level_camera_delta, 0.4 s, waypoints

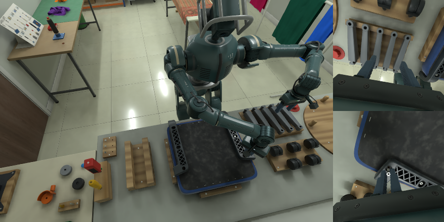R 391 828 308, 0 100 0, -78 0 63, 10. L 618 746 523, 0 100 0, -98 0 -19, 60. Base. Camera 968, -2 82 58, 100 3 0

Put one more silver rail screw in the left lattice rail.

R499508500500500500497 B500500500
